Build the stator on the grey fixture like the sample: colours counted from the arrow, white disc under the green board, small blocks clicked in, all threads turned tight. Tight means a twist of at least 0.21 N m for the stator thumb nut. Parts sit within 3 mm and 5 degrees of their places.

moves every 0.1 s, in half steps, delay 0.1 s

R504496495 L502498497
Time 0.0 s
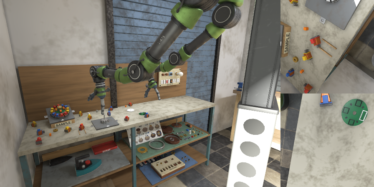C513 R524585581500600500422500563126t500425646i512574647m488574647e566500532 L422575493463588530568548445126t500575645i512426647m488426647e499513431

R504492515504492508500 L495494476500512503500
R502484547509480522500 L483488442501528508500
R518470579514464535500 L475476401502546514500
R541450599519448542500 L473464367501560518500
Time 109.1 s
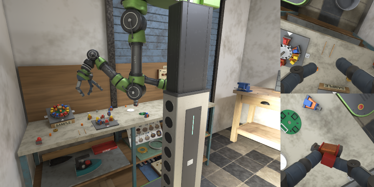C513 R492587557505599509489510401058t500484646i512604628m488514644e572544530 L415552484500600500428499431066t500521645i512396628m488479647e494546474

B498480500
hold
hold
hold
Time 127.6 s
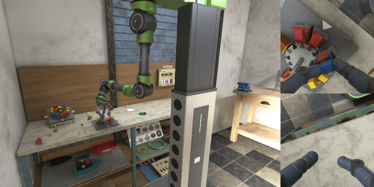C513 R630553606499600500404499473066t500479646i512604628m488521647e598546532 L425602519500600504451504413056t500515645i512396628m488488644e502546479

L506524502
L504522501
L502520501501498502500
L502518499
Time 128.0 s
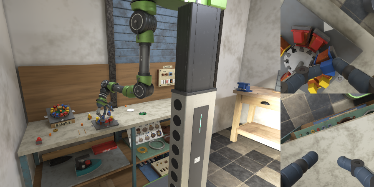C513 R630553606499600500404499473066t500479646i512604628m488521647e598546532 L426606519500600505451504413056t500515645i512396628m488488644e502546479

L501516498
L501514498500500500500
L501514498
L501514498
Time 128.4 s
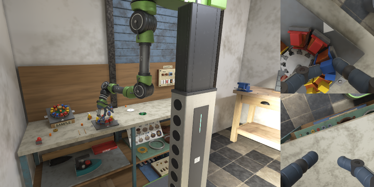C513 R630553606499600500404499473066t500479646i512604628m488521647e598546532 L426609519499600505452504412056t500515645i512396628m488488644e502546478

hold
hold
Lt500501501
L501500498t500502502
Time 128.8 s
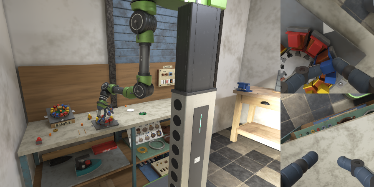C513 R630553606499600500404499473066t500479646i512604628m488521647e598546532 L426611519499600505452504412056t500515645i512396628m488488644e502546479

Lt500502502
Lt500497500
L500502500t500492498
L500506500497502497500t500486495m500508496
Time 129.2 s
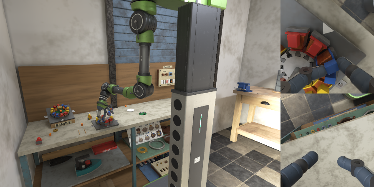C513 R630553606499600500404499473066t500479646i512604628m488521647e598546532 L426611519499600505452504412059t500521648i512396628m488493642e502546479

L500512500
L500516500
L500518500t500494497
Lt500491495
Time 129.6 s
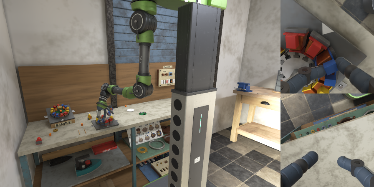C513 R631553606499600500404499473066t500479646i512604628m488521647e598546532 L426612519500600504451503413058t500519647i512396628m488492641e501546479

Lt500489495m500506498
Lt500484494
hold
L501512498
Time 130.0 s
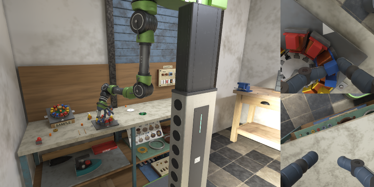C513 R631553606499600500404499473066t500479646i512604628m488521647e598546532 L426612519500600504451504413059t500520646i512396628m488493640e501546480

Lt500503500m500492502
Lt500505500m500494500
Lt500507500m500494499
Lt500506500m500492501
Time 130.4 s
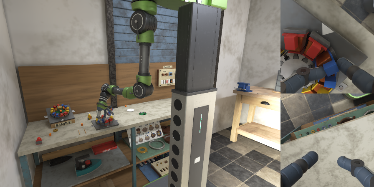C513 R631553606499600500404499473066t500479646i512604628m488521647e598546532 L426613519500600504451504413062t500523646i512396628m488492637e501546479

Lt500501500m500489504
Lt500497500
Lm500489504
Lt500497500m500489504
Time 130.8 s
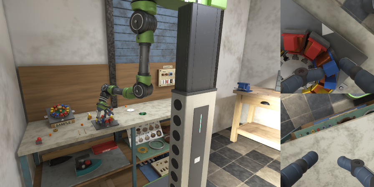C513 R631553606499600500404499473066t500479646i512604628m488521647e598546532 L426613519500600504451503413064t500524646i512396628m488490636e501546480

Lt500498500
Lm500489504
hold
Lm500489504
hold
Lm500489504
hold
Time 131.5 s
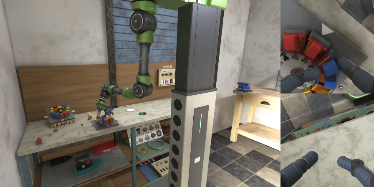C513 R631553606499600500404499473066t500479646i512604628m488521647e598546532 L426613519500600504451503413064t500522646i512396628m488485636e501546480

Lm500489504
hold
Lm500489504
hold
Lm500491503
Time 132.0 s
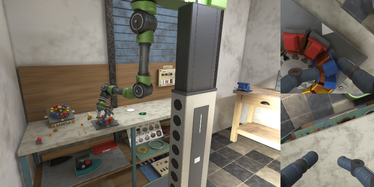C513 R631553606499600500404499473066t500479646i512604628m488521647e598546532 L426613519500600504451503413065t500522646i512396628m488483635e501546480

hold
Lm500494503
Lm500496503
Lm500499503
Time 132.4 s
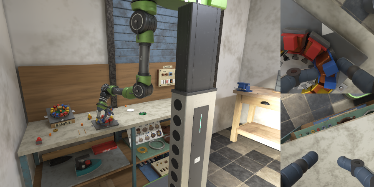C513 R631553606499600500404499473066t500479646i512604628m488521647e598546532 L426613519501600504451503413066t500522646i512396628m488482635e501546480

Lt500511500m500493500
Lt500512500m500491503
Lt500512500m500493503
Lt500512500m500499503
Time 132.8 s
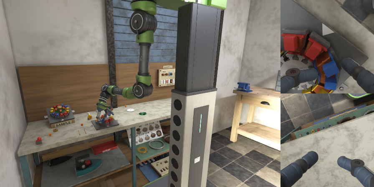C513 R631553606499600500404499473066t500479646i512604628m488521647e598546532 L426614519501600504451503413075t500531646i512396628m488481634e501546480

Lt500511499m500503502
Lt500508500m500505502
Lt500504500m500505502
L501504498t500501500m500504502
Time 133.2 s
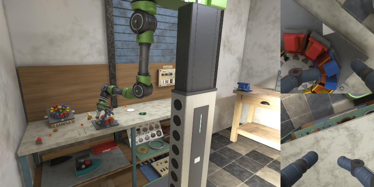C513 R631553606499600500404499473066t500479646i512604628m488521647e598546532 L426613519501600504451503413084t500542646i512396628m488485634e501546480

Lm500500503
Lm500496503
Lm500490504
Lm500489504
hold
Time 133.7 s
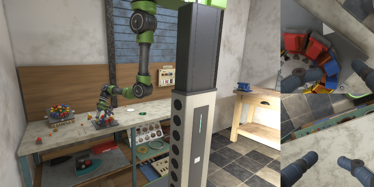C513 R631553606499600500404499473066t500479646i512604628m488521647e598546532 L426613520501600504451503413083t500542646i512396628m488487635e501546480

Lm500489504
hold
L497500503521500500500
L492492508546500498500m500489504
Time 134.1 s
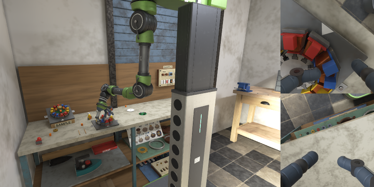C513 R630553606499600500404499473066t500479646i512604628m488521647e598546532 L425613519500600504451503413085t500542646i512396628m488485635e501546480

L492488508550500500500
Lm500497503
L498492499m500505502
Lm500505502
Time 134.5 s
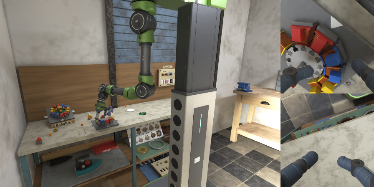C513 R630553606499600500404499473066t500479646i512604628m488521647e598546532 L424612521501597526451523416090t500542646i512396628m488475639e505546477

Lm500505502
Lm500505502
Lt500487500m500505502
Lt500488500m500503502
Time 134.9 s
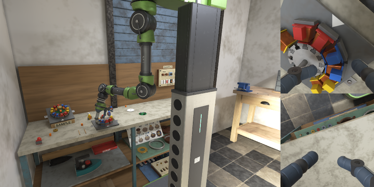C513 R630553606499600500404499473066t500479646i512604628m488521647e598546532 L424612521501596527451524416087t500542646i512396628m488480642e506546476

Lt500488500m500500502
Lt500489500m500498502
Lt500489500m500497502
Lm500497502
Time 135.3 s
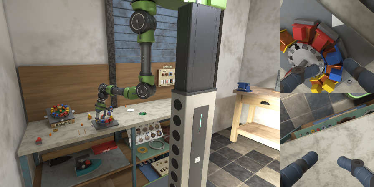C513 R630553606499600500404499473066t500479646i512604628m488521647e598546532 L424612521501596527451524416073t500529646i512396628m488482644e506546476

Lt500494500
Lt500493499m500498501
Lt500492498
Lt500491497
Lt500491497
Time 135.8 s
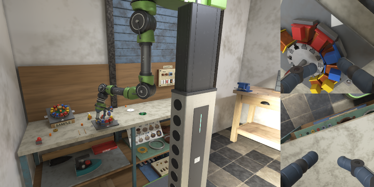C513 R630553606499600500404499473066t500479646i512604628m488521647e598546532 L424612521501596527451524416066t500521646i512396628m488479646e506546476

R502500499 Lt500491497
hold
Lt500493497
L503496503
L503472503t500495498
L500440506500500500500
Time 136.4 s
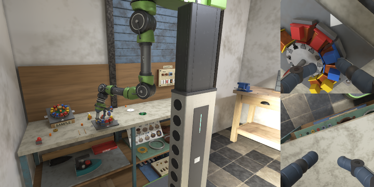C513 R630553606499600500404500473066t500479646i512604628m488521647e598546532 L424612521501596527451524416065t500520645i512396628m488479646e506546476

L483412522494502500500t500497499
L460398541485502500500t500502501
L432406566477502500500t500504502
L412424585471504500500t500504502
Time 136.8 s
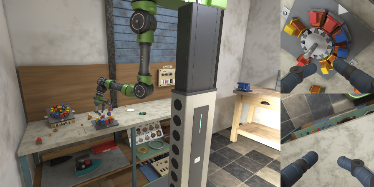C513 R631553606499600500404499473066t500479646i512604628m488521647e598546532 L420598525501597523450520415062t500517644i512396628m488479646e502546479

L400440599466504501500t500503501
L396448606466504503500
L397452606468504503500
L400454603470504504500
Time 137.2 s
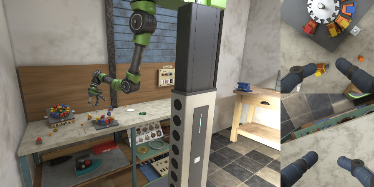C513 R630553606499600500404500473066t500479646i512604628m488521647e598546532 L404589541500600504449504414066t500520645i512396628m488479646e481542496

L412460590476502504500
L428466573483502501500
L452476547
L475486524496500501500
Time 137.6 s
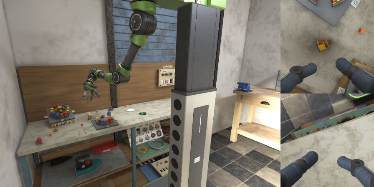C513 R630553606499600500404499473066t500479646i512604628m488521647e598546532 L389583555499600491447492415066t500520645i512396628m488479646e463530514

hold
hold
hold
hold
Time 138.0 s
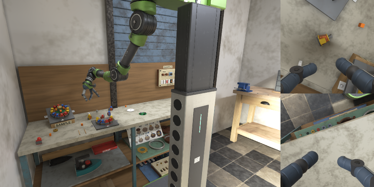C513 R630553606499600500404499473066t500479646i512604628m488521647e598546532 L387582557499599489448490415066t500520645i512396628m488479646e460526518

R501502498 L501502498
R501512498e499512502 L501510498e500512500
R501528498e501528502 L501526498e500528500
R501546498e500544500 L502544499e500544500
R502560499e499552496 L502560499e499552502
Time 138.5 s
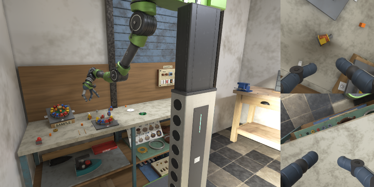C513 R630555606499600500404499473066t500479646i512604628m488521647e597547532 L387583557499599489447490415066t500520645i512396628m488479646e460527518

R502564499e499554496 L502564499e499554502
R502562499e499556498 L501562498e499554502
R501558498e500556500 L501556498e499554502
R501554498e499556502 L501554498e500556500
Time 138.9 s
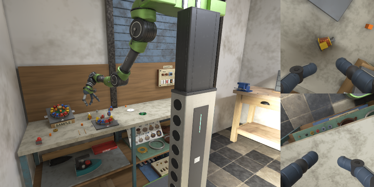C513 R630565606499600500404499473066t500479646i512604628m488521647e597556531 L387594557499599489448490415066t500520645i512396628m488479646e460536518

R501554498e499556502 L501554498e500556500
R502552499e501556502 L501552498e500556500
R502544499e502556509 L501544498e500556500
R502530499e503544511 L501528498e500542500
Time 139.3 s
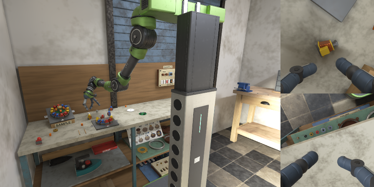C513 R630574606499600500404499473066t500479646i512604628m488521647e597565531 L387603557499599489447490415066t500520645i512396628m488479646e460545518

hold
L502502499
hold
R501500498
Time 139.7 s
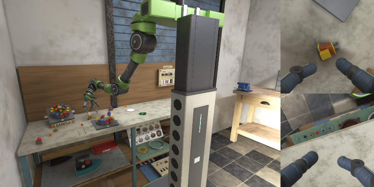C513 R631578606499600500404500473066t500479646i512604628m488521647e598571532 L387606557499599489448490415066t500520645i512396628m488479646e460551518

hold
hold
L501522498500498500500
L499542498500496500500
L499554498
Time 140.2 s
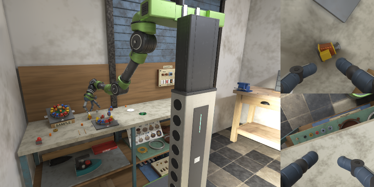C513 R630578606499600500404499473066t500479646i512604628m488521647e598571532 L387608557499599489448490415066t500520645i512396628m488479646e460551518

L499552498502496501500
L501536498
hold
hold
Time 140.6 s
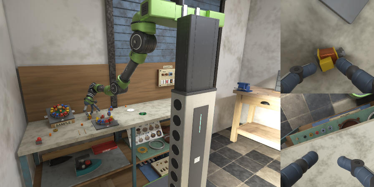C513 R630578606499600500404499473066t500479646i512604628m488521647e598571532 L387616557499599490450491414066t500520645i512396628m488479646e459550519

hold
hold
Lt500495500m500509498
Lm500512496
Lt500496500m500512496
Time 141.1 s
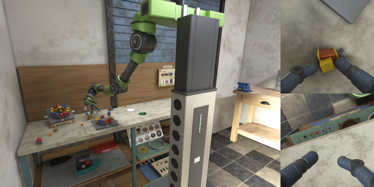C513 R630578606499600500404499473066t500479646i512604628m488521647e598571532 L387616557499599490450491414063t500519646i512396628m488482646e459550519

Lt500496500m500511495
Lt500494499m500511495
Lt500491498m500511495
Lt500488496m500511495
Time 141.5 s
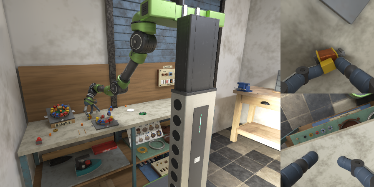C513 R630578606499600500404499473066t500479646i512604628m488521647e598571532 L387616557499599490450491414060t500519647i512396628m488489643e459550519

Lt500485494
Lt500484494
Lt500483493
hold
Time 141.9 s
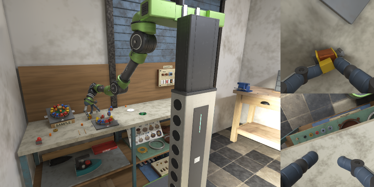C513 R630578606499600500404499473066t500479646i512604628m488521647e598571532 L387616557499599490450491414059t500517646i512396628m488487643e459550519

hold
L501466498500502500500
L502430499500506500500
L505392497498524501500
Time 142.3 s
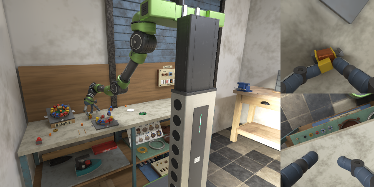C513 R630578606499600500404499473066t500479646i512604628m488521647e598571532 L387614557499599490449491414058t500516646i512396628m488486643e459550519

L514370494498544501500
L541372480496568501500
L572386466494584500500
L604422448493596502500
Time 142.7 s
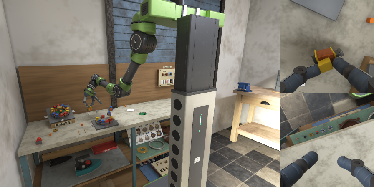C513 R630578606499600500404500473066t500479646i512604628m488521647e598571532 L390595556496599490429490431058t500516646i512396628m488486643e464555515

L626456438493604504500
L638482431494610507500
L643494428494610507500
L642498430496606507500
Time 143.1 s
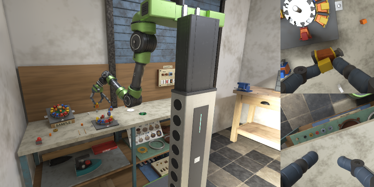C513 R630578606499600500404499473066t500479646i512604628m488521647e598571532 L410587547488599491403486482058t500516646i512396628m488486643e484567499

L640506431498598506500
L626530438498584506500
L606556447499568504500
L570576464499544502500
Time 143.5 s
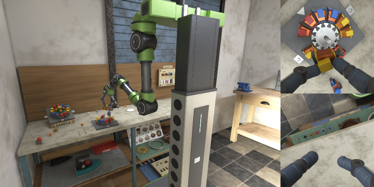C513 R631578606499600500404499473066t500479646i512604628m488521647e598571532 L431590536480598498408482535058t500516646i512396628m488486643e507570472

L539578480502524501500
L515558492
hold
L501512498
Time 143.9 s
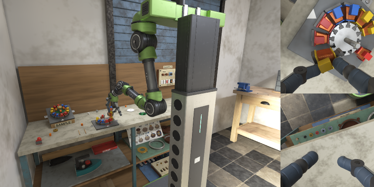C513 R631578606499600500404499473066t500479646i512604628m488521647e598571532 L438601533480598501414482549058t500516646i512396628m488485643e518567459

hold
hold
hold
L498502501501494496500
L497506503500490492500
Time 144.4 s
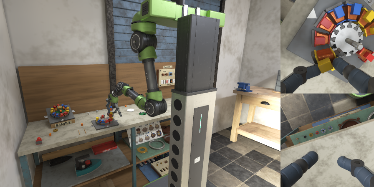C513 R631578606499600500404499473066t500479646i512604628m488521647e598571532 L438602533480598501414482548058t500516646i512396628m488485643e519567458

L497510503500490492500
L498516499
L500518500
L501518498
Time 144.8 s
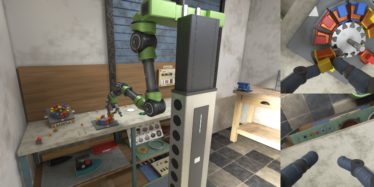C513 R630578606499600500404499473066t500479646i512604628m488521647e598571532 L438604533484599501412485544058t500516646i512396628m488485643e517568460

L501518498
L501518498
L501516498
L501516498
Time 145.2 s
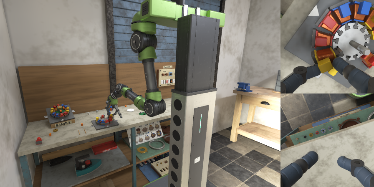C513 R631578606499600500404499473066t500479646i512604628m488521647e598571532 L438607533484599500411485544058t500516646i512396628m488485643e518568460

L501514498
L501514498
L501510498
hold
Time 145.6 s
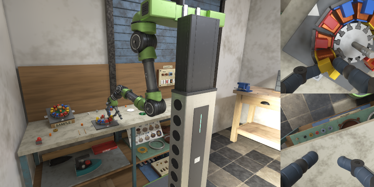C513 R631578606499600500404499473066t500479646i512604628m488521647e598571532 L438610533484599501411485544058t500516646i512396628m488485644e518568460

hold
hold
Lt500499499
Lt500498499
